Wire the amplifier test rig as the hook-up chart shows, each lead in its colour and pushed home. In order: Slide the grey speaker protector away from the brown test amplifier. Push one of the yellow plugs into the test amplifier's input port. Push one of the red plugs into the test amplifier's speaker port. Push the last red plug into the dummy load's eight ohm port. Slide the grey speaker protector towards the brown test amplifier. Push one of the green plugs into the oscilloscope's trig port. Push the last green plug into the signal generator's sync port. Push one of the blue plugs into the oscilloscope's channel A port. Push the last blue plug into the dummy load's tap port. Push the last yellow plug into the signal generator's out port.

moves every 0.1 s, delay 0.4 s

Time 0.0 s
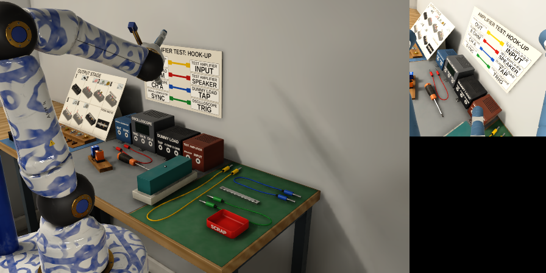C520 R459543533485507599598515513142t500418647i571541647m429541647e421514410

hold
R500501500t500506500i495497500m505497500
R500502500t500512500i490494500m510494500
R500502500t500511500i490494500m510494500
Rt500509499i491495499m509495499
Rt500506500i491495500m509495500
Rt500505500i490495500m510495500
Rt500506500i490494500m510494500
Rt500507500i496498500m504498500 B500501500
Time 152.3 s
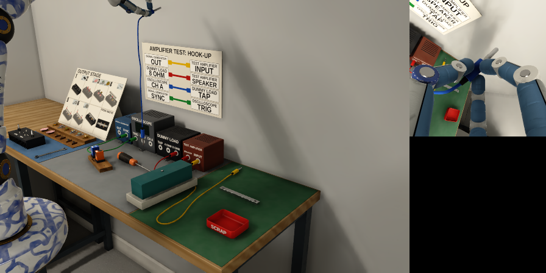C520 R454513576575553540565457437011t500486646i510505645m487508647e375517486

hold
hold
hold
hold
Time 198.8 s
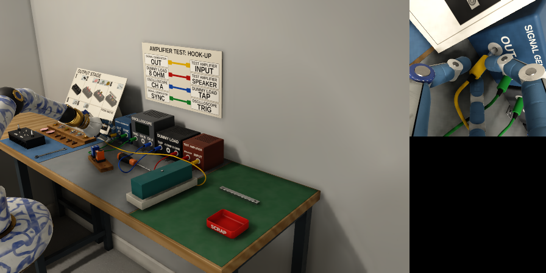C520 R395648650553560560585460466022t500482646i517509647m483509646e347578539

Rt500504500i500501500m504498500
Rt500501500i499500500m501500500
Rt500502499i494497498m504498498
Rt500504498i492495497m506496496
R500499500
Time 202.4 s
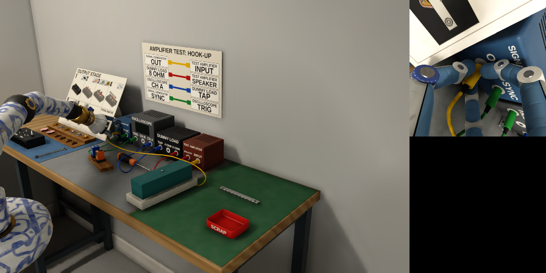C520 R400646655553559561585460466011t500488645i508508641m483499646e354585541

Rt500526483i475482479m541488468
R508504504t500526482i475481478m542488467
Rt500527481i475481477m543488465
hold
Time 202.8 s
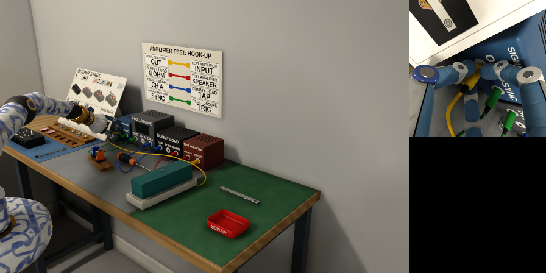C520 R400646656553559561585459466010t500489644i507508641m482499646e355585541

R507504502t500520487i481485484m534487476
R503505499t500507497i494494496m514496495
R500505495t500499500i501500500m500501500
R498504492t500498501i502500501m500502500
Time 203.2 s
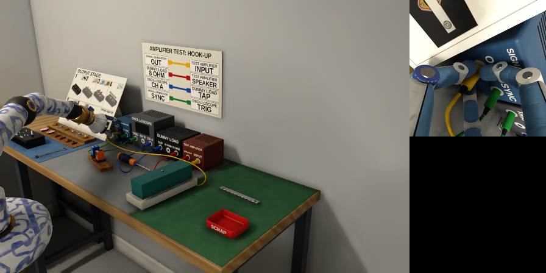C520 R400646656553559561585459466010t500490644i505508640m481497646e355586541

R496503491t500498500i502501500m499501499
R495500491t500499499e495487497
R495499491m499501500
R495498492
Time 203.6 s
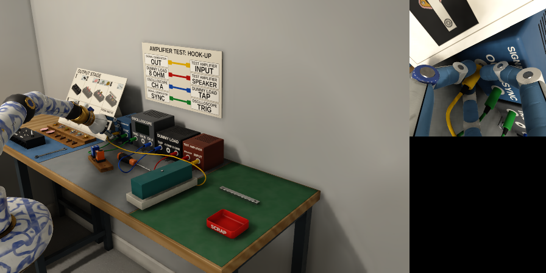C520 R400646655553559561585460466013t500488644i507509641m480498647e354584541

R495499493t500502499i498499499
R497500496t500502499
R498501499t500498501i503500502m500505500
R500502500t500497501i505500503m501506500
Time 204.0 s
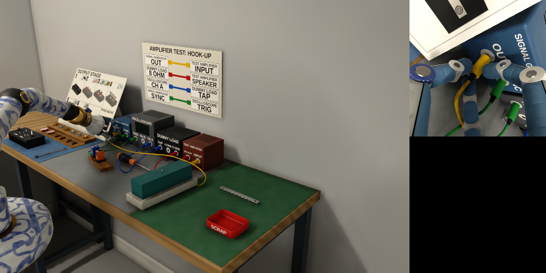C520 R397646652553560560585460466017t500485645i508510641m479498646e351579540

Ri505500503
Rt500498501i503500503
Rt500499502i508501504m505505501
Rt500501502m507503501
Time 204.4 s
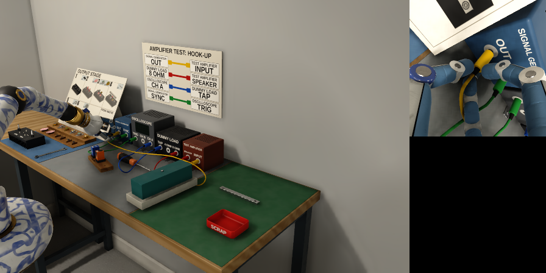C520 R396646650553560560585460466015t500486644i508510641m479500646e349577539

Rt500503501i505501501
Rt500505500m506498499
Rt500505500m506497500
Rt500502499i496498499m504498498
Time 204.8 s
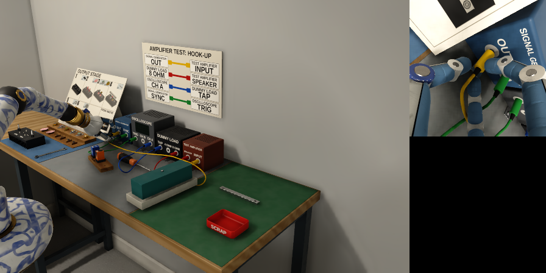C520 R396647650553560560585460466020t500483646i514510645m481506646e349577539

Rt500505497i490495497m508496496
Rt500502500i497498500m501500500
Rt500498501i497499501m499501501
Rt500501500i499499500m502499499
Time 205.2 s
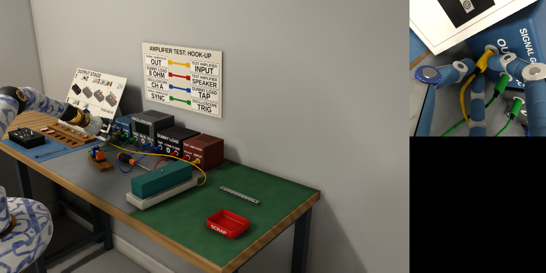C520 R396647650553560560585460466015t500488647i519511646m489506647e349577539

Rt500504498i496498498m506497497
Rt500503499i498499499m504498498
Rt500503499i497498499
Rm505497498
Rt500504498i495497498
Rm506496497
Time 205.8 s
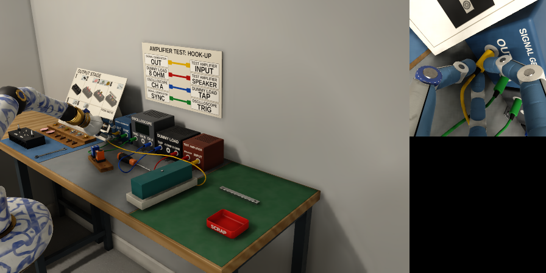C520 R396647650553560560585460466009t500489646i514508646m492505646e349577539

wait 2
R500499500
R501498501
R502498502
R504499504t500505498
R506500506i495497497m507497496
R508500508t500506497i494497497m509496496
R509500509t500505498i496497498m508497497
R508500508
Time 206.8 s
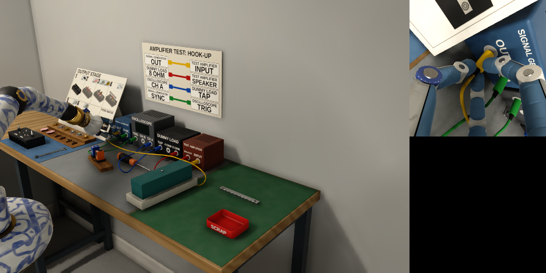C520 R396646651553560560585460466008t500489646i513507646m491504646e349577539

R507500507m509498496
R507501507
hold
hold
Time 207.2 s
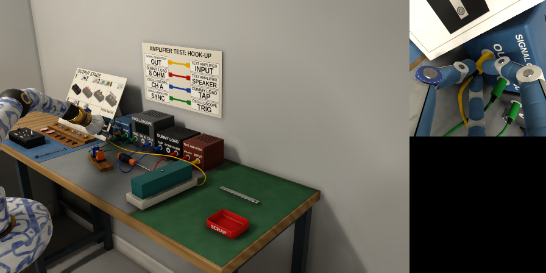C520 R397646652553561560585460466008t500489646i512508645m489503646e352580540

R503500503t500504498i498498499m508499497
R500499500t500498499i502500500m501502499
R499499499500500500500t500491500i506503501m494506500
R499499499t500489501i508504502m491508501
R497498497t500490501m491507501
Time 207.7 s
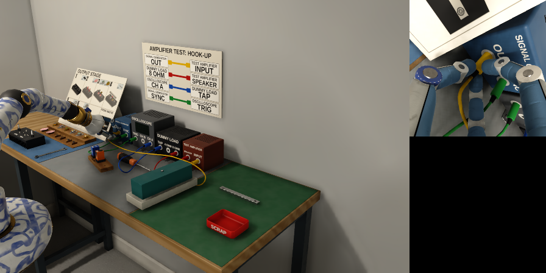C520 R397646652552561560585460466008t500489646i511508645m489503646e352580540

R495496495t500495501
R495491494499500501500t500499500m498501500
R494487492
R493479491497500503500
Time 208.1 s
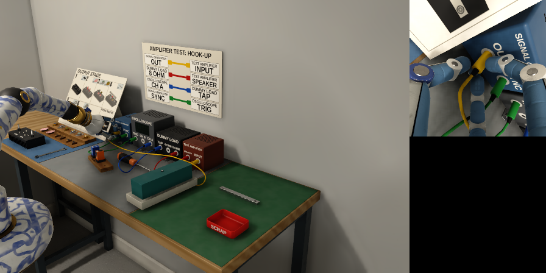C520 R397646652552561560585460466024t500480646i517510646m484509646e351578540

R493472489495500504500t500498500i502501500m498501500
R495466485494500505500t500493500i506504500m494504500
R495463481494500505500
R497461475494500505500
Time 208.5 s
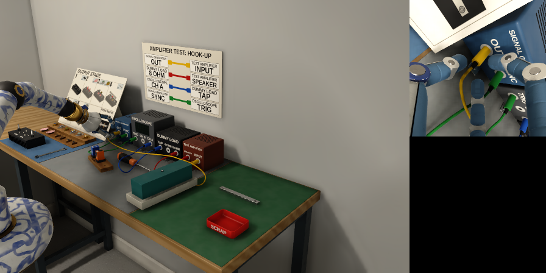C520 R394642649551562559586461467030t500477647i520511647m480512647e348573538

R498461471494500505500m498501500
R500461467495501504500i501500500
R502464466
R502470470498500502500
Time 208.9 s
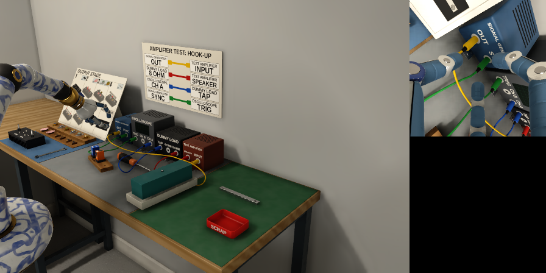C520 R392627642547570554588464470042t500471647i525515647m475515647e351559533

R502477476498500502500
R502484484498501501500
R501489490
R500495495
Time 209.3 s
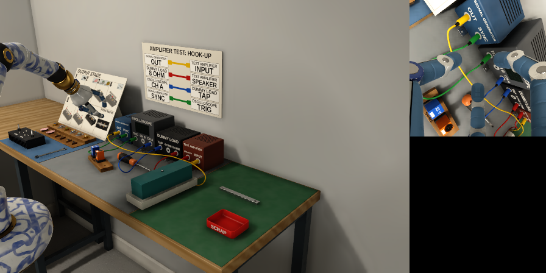C520 R391612628544574551590467471044t500470647i526515647m474515647e353541521

R500499498499500500500
hold
hold
hold
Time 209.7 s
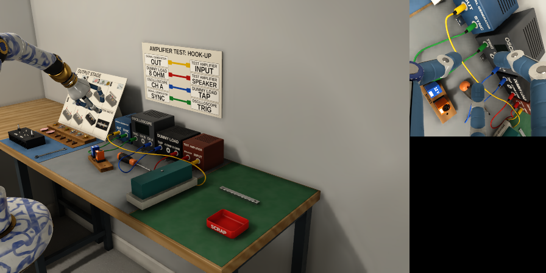C520 R392605622543576549590467472044t500470647i526515647m474515647e354534514

hold
hold
hold
hold
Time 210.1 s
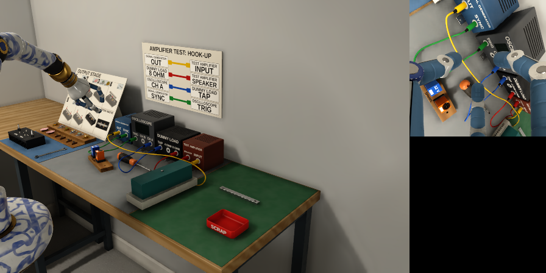C520 R392606621543576548590467472044t500470647i526515647m474515647e354534514

hold
hold
hold
hold
